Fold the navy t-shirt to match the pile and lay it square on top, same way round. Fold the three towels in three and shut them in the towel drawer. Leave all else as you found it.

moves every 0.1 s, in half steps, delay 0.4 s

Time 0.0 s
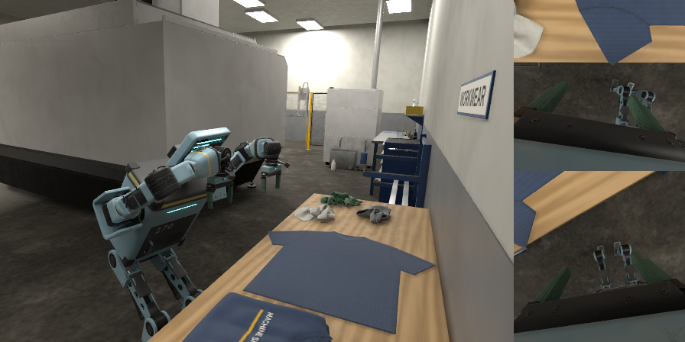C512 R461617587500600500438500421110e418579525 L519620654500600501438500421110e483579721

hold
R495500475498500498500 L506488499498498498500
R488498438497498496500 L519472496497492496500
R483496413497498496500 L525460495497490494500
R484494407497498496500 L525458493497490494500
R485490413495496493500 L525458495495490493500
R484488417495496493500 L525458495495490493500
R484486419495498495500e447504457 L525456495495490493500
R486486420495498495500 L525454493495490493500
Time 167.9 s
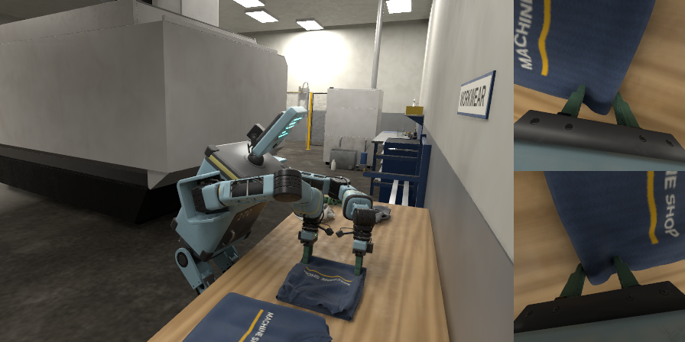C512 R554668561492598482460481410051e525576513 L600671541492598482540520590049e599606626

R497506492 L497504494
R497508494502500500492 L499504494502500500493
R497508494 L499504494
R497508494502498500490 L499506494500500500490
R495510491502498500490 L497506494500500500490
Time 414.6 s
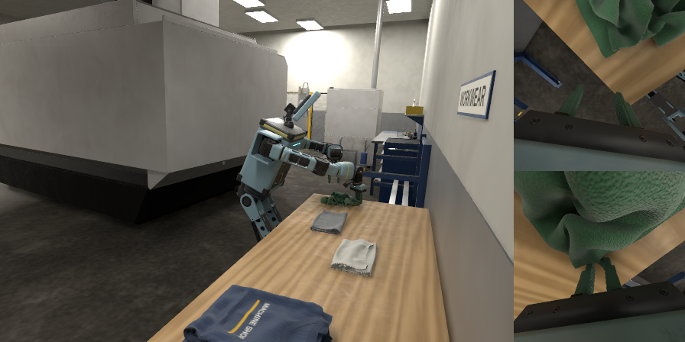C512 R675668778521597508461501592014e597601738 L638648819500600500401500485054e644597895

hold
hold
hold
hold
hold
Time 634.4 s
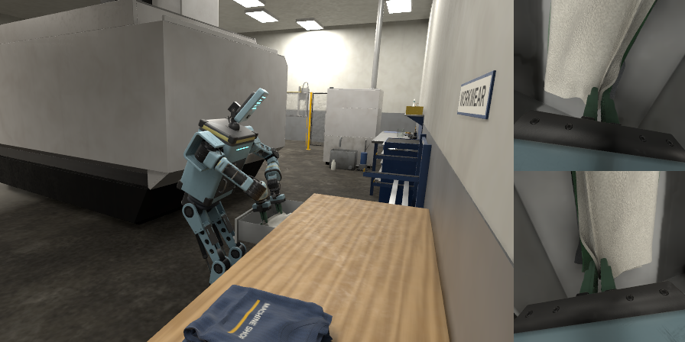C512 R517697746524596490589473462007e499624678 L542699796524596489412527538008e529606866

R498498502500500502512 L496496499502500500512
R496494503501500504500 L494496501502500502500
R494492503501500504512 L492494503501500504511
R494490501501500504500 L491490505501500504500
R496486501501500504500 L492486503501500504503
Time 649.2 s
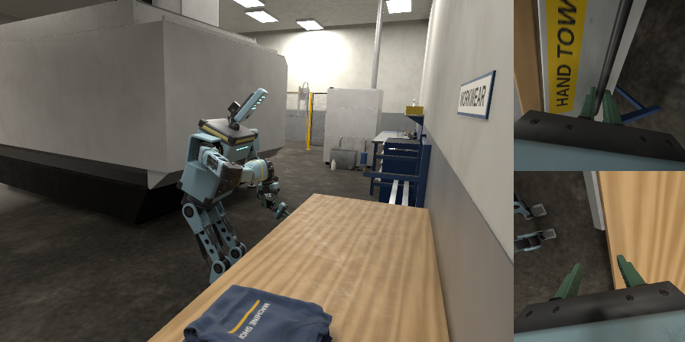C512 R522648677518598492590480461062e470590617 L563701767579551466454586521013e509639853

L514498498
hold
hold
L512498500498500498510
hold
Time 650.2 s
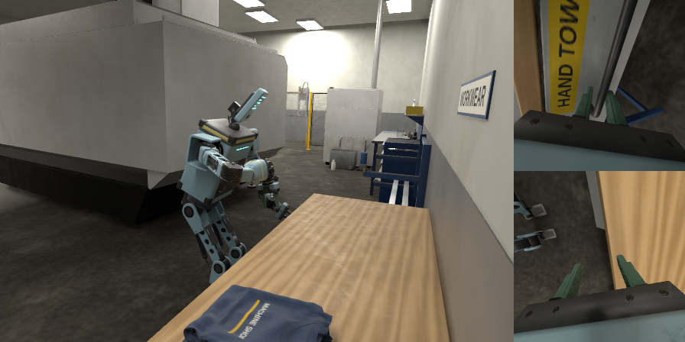C512 R522648677518598492590480461062e470590617 L567701766580550465455587521023e512639852

L479494509
L472488517500500502503
L465482522
L463476523502500502504
L467472520
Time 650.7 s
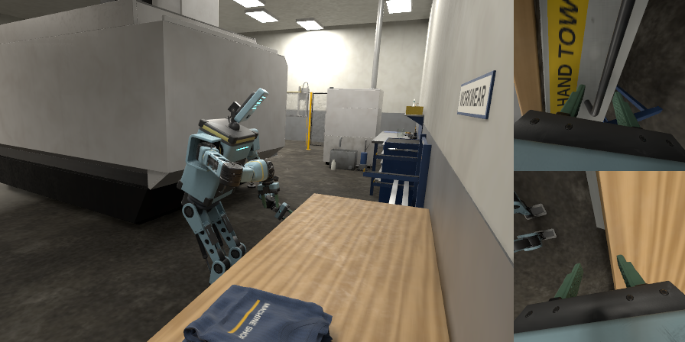C512 R522648677518598492590480461062e470590617 L565701766579550466454586521051e511639852

L478466517503500506500
L486460516506500517500
L495448520509500525500
L501438524511500528500e543440528
L505432527511500526504e545434526
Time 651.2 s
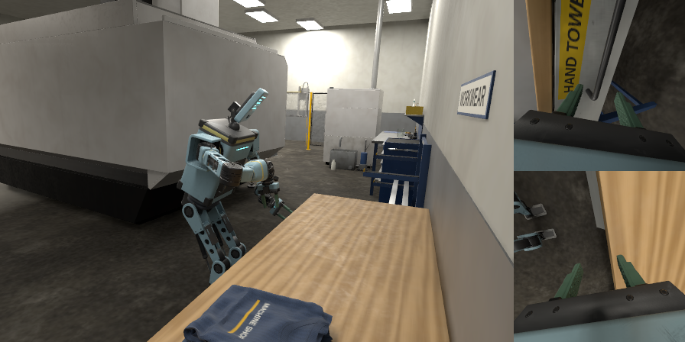C512 R522648677518598492590480461062e470590617 L556695772579552466453585522058e508634859

L507430527511500526500
L509434525511500528500
L513440524511500528500
L515444522511500528500
L515444524513500528500
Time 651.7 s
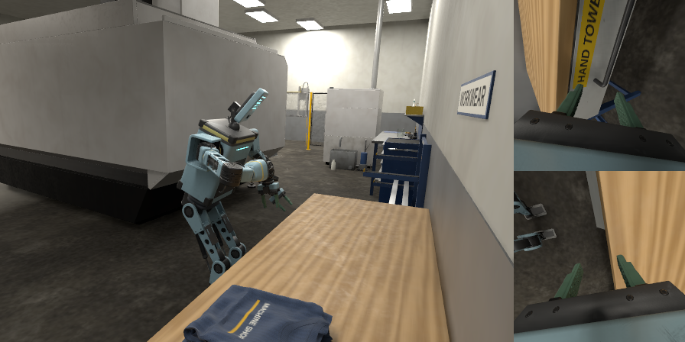C512 R522648677518598492590480461062e470590617 L554680778566570472436572528061e516620867

L517444524513500528500
L519446525510500530500
L523448527510500530500
L525450527511500528500
L518462518509500521500
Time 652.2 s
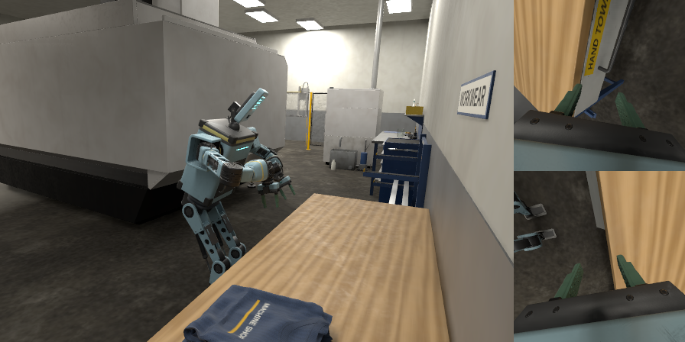C512 R522648677518598492590480461062e471590617 L558663785546587481421550535062e524604871

L507482507505500511500
hold
hold
hold
hold
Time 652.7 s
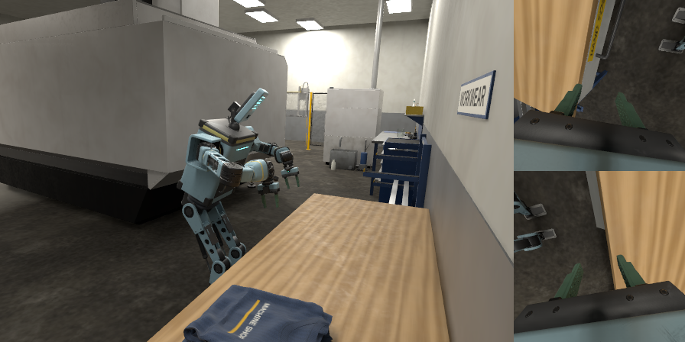C512 R522648677518598492590480461062e471590617 L564650791524597490411526538062e529596870

L500500500
hold
hold
hold
hold
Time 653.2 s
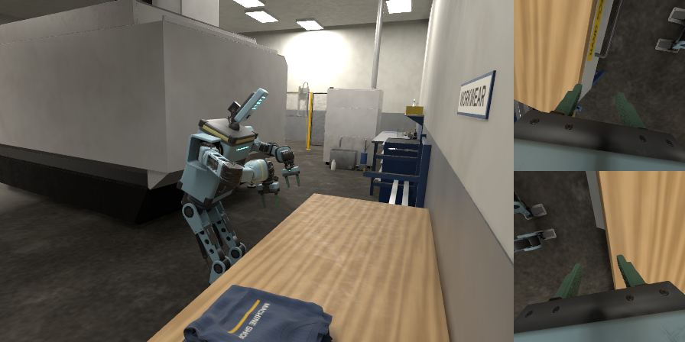C512 R522648677518598492590480461062e470590617 L564649791523597490411525538062e529596870

hold
hold
hold
hold
hold
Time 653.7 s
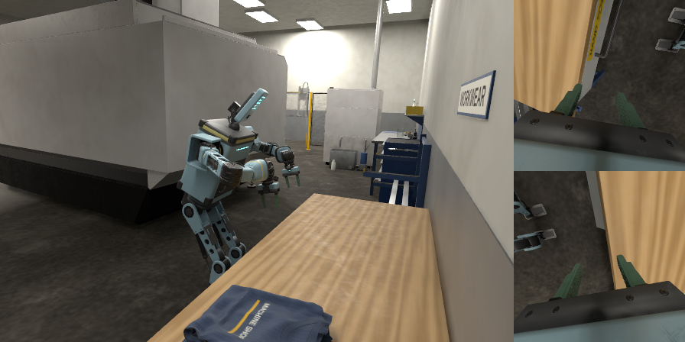C512 R522648677518598492590480461062e470590617 L564649791523597490411525538062e529596870

done
